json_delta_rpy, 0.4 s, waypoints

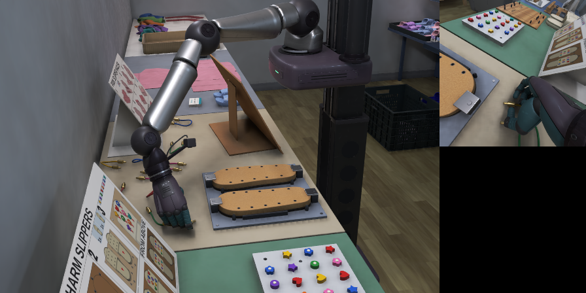R 474 426 11, -28 -21 -94, -13 97 -18, 12, tips 17 28 106, 18 66 107, 6 43 74, -10 40 66, -22 39 60. Base. Camera 495 1451 689, -10 -90 -42, -99 13 -4

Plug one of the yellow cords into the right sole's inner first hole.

{"arm": {"position": {"x": -2.5, "y": -0.3, "z": -15.5}, "rotation": {"roll": 0.1, "pitch": -0.1, "yaw": -0.1}, "grip": 0.13, "thumb": {"thumb_x": -0.1, "thumb_y": -0.2, "thumb_z": 0.1}, "index": {"index_x": -0.1, "index_y": 0.1, "index_z": 0.0}, "middle": {"middle_x": -0.1, "middle_y": 0.0, "middle_z": 0.4}, "ring": {"ring_x": -0.2, "ring_y": -0.1, "ring_z": -0.4}, "little": {"little_x": 0.3, "little_y": 0.3, "little_z": -0.2}}, "base": {"forward": -0.1, "left": 0.0, "turn_left": 0.0}}
